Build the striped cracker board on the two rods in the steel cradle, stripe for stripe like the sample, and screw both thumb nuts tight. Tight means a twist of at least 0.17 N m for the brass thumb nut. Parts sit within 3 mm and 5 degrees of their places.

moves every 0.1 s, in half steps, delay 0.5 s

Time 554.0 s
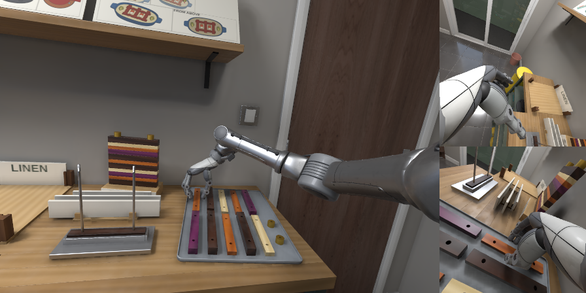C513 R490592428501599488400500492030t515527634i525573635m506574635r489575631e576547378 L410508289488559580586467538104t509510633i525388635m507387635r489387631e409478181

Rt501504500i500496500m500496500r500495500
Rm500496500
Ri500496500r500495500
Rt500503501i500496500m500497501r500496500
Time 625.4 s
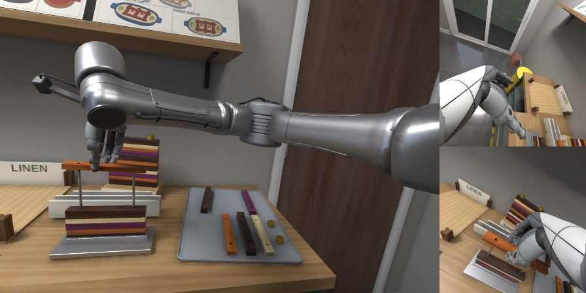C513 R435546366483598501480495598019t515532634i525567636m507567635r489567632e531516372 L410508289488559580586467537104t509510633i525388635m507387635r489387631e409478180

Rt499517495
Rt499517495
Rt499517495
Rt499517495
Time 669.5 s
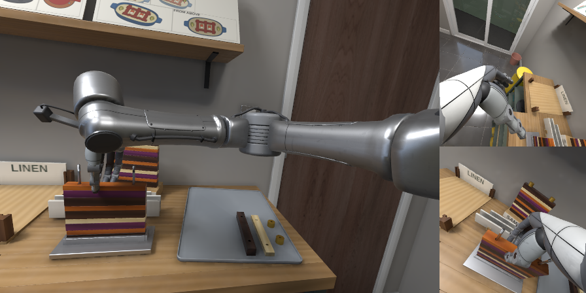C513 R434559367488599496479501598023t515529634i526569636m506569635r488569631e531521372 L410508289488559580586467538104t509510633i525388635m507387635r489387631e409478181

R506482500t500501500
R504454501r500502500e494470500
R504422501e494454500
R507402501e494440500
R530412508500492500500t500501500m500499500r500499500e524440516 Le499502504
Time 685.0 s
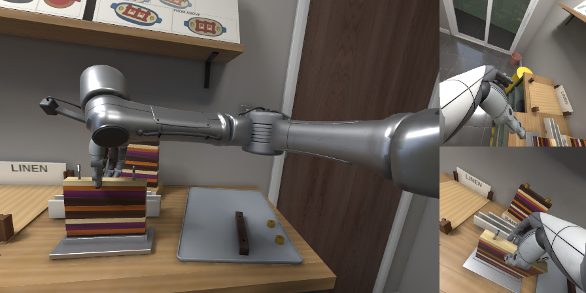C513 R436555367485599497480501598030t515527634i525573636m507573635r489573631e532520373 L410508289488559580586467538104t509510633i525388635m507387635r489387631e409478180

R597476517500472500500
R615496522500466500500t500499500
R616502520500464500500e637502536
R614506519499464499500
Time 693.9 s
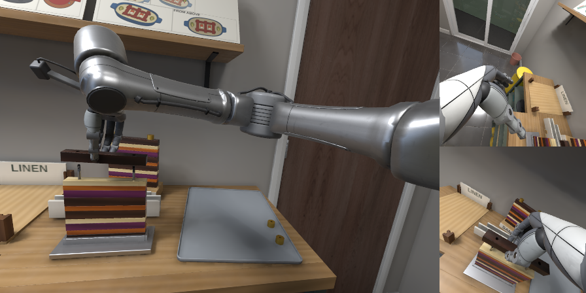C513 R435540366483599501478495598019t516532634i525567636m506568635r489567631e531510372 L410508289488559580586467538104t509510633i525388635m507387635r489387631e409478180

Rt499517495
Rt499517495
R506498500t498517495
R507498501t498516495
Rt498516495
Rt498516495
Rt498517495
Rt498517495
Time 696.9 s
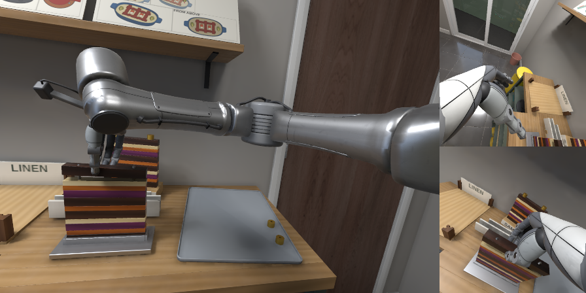C513 R435548366483599501478496597019t516532634i525567636m507568635r489567631e532515373 L410508289488559580586467538104t509510633i525388635m507387635r489387631e409478180

R501508501497500495500t497517495
R501508501497502495500t498509497i500495498m500498499r500499500
R501508501497502495500t500501500i499500500m500500501r500500501
R501506501t500499500i500501500m500501500r500501500
R503502500499500499500
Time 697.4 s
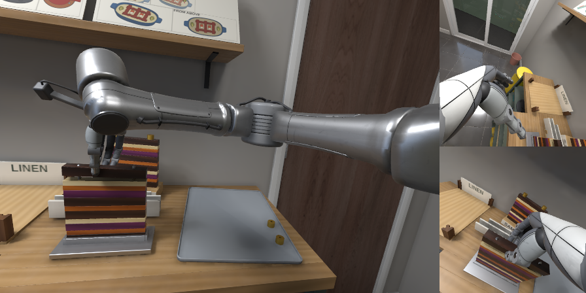C513 R435548366484599500478496597019t516532634i525567636m507568635r489567631e532515373 L410508289488559580586467538104t509510633i525388635m507387635r489387631e409478180

Rt500500499i500501500m500501500r500501499
Rt500499500i500501500m500502500r500502500
Rt499496500i500505500m500505500r500505500
Rt499496500i500506499r500506500
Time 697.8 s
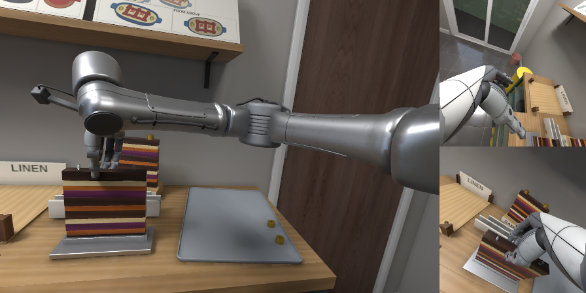C513 R435551367488599498479499598021t515531634i525568636m507568635r489568632e530516372 L410508289488559580586467538104t509510633i525388635m507387635r489387631e409478180

Rt500498500
R503494500i500502500
R504468501t500501500
R507442504501500501500t500501500i500499500e501466501
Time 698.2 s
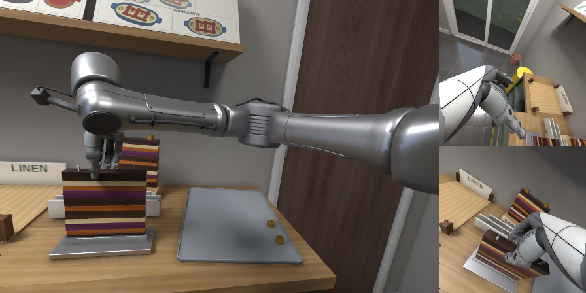C513 R435551367489599498479500598026t515529634i525570636m507571635r489570631e530516372 L410508289488559580586467538104t509510633i525388635m507387635r489387631e409478180

R531434517505500507500r500499500
R557446535509500514500
R582470552512500519500
R597494560515500522500
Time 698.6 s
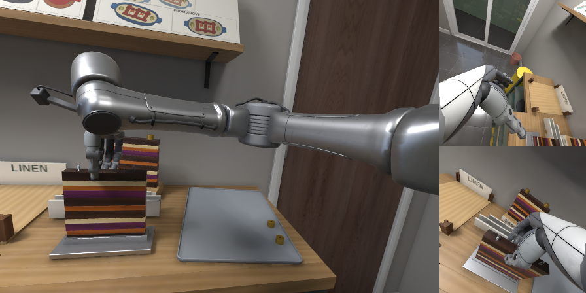C513 R435549367489599498479500598032t515527634i525575636m507574635r489575631e530515372 L410508289488559580586467538104t509510633i525388635m507387635r489387631e409478180

R604510555518500522500e627526538
R605518548521500521500e625522528
R604528539519500514500e623524518
R602536532515500508500e620520510
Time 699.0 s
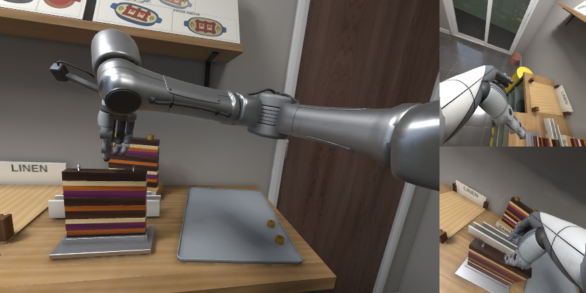C513 R444538373480598504479492597030t515527634i525574635m507574635r489574631e542511378 L410508289488559580586466537104t509510633i525388635m507387635r489387631e409478181

R601540528510496498500e611510502
R598542526502492489500e605494497
R596542524495484479500e607478491
R596542524490480472500e604466486
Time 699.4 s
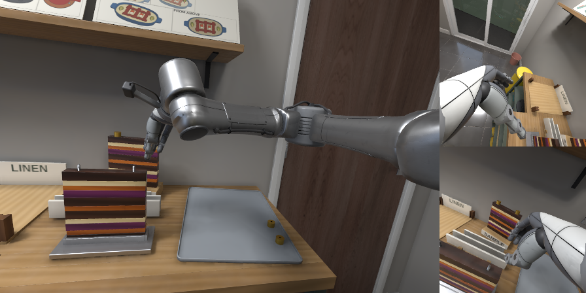C513 R465541384466592517481475595030t515527634i525574635m507574635r489574631e568516384 L410508289488559580587467537104t509510633i525388635m507387635r489387631e409478180

R595538526487478472500e601456480 Le500498506
R596542524484476473500
R598544526482474476500
R598540526482474478500
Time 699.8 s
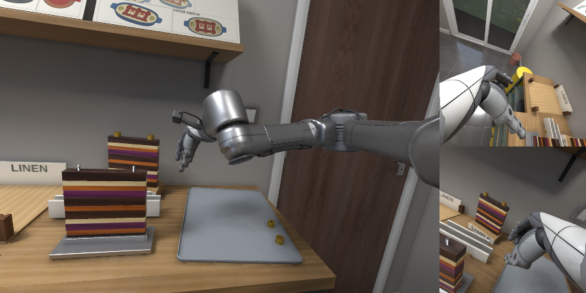C513 R485551390471594518473474593030t515527634i525574635m507574635r489574631e592515383 L410508289488559580586467537104t509510633i525388635m507387635r489387631e409478180

R599542524489476485500
R600544523497476492500
R599544521498476496500
R599542521500478497500
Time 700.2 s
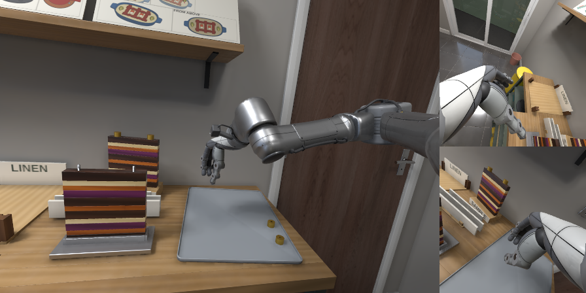C513 R505560395488599504454490588030t515527634i525574635m507574635r489574631e613506378 L410508289488559580586467537104t509510633i525388635m507387635r489387631e409477180

R600544520501480499500
R600546517503480497500
R593546510503476497500
R581544502503474497500
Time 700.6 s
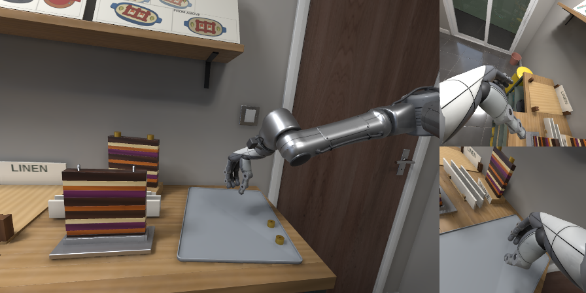C513 R526569399496600498438499579030t515527634i525574635m507574635r489574631e631497368 L411508290488559580587467537104t509510633i525388635m507387635r489387631e409478180

R551540491503478497500
R522534485500488497500
R505524483499494499500
R502514489
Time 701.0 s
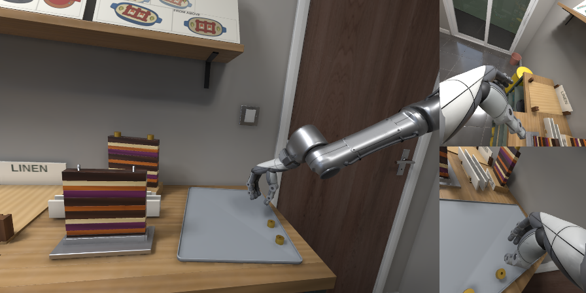C513 R544578403498600499428499570030t515527634i525574635m507574635r489574631e638490360 L411508290488559580587467537104t509510633i525388635m507387635r489387631e409478180

hold
R501502496500500500500
R501500496
R501500496
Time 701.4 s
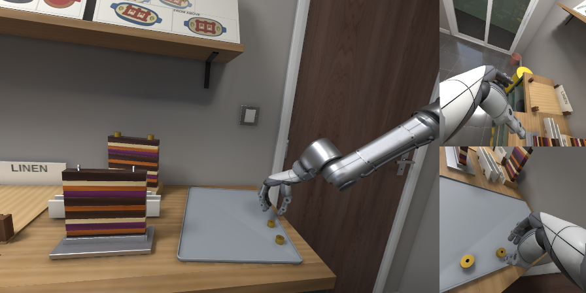C513 R553586402500600500420500560030t515527634i525574635m507574635r489574631e641487357 L411508290488559580586467538104t509510633i525388635m507387635r489387631e409478181

hold
hold
hold
hold
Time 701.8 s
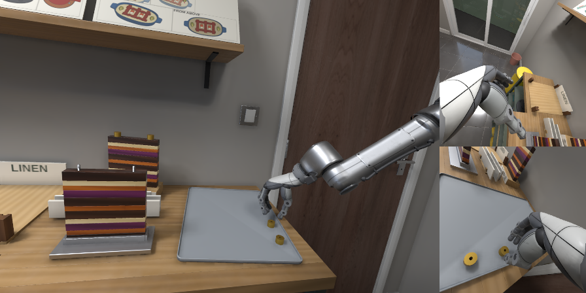C513 R553588401500600500419500559030t515527634i525574635m507574635r489574631e641487357 L411508290488559580586467538104t509510633i525388635m507387635r489387631e409478181

R498498496
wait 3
R498514496500498500500r500501500
R500530494
R501538496503498500500
R500532497
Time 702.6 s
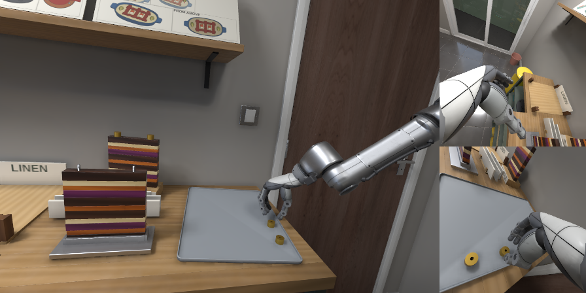C513 R553588400500600500419500559030t515527634i525574635m507574635r489574631e641488357 L411508290488559580586467538104t509510633i525388635m507387635r489387631e409478181

R500520497500500500500
hold
hold
Rt500501500i500499500m500499500r500498500
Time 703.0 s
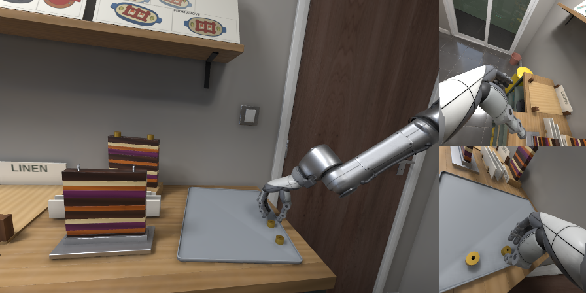C513 R553592400500600500419500558030t515527634i525574635m507574635r489575631e641491359 L411508290488559580586467538104t509510633i525388635m507387635r489387631e409478181

Rt501505500i500496500m500496500r500495500
Rt501504500
Rt501504500i500495500m500496500r500495500
Rt501503500i500495500m500496500r500495500
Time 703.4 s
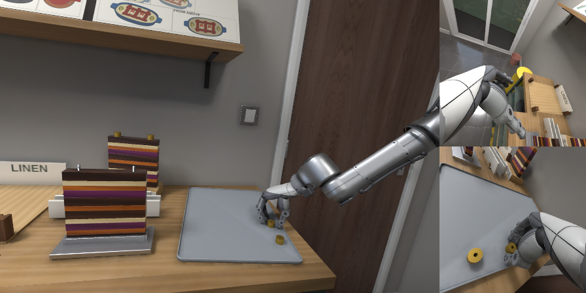C513 R553596400500600500418500558030t515527634i525574635m507574635r489575631e640493360 L411508290488559580586467538104t509510633i525388635m507387635r489387631e409478181

Rt501503500i500495500m500496500
Rt501504500m500496500r500497500
Rt501511497i499495498m500498499r500497500
Rt502522492i498489496m500495498
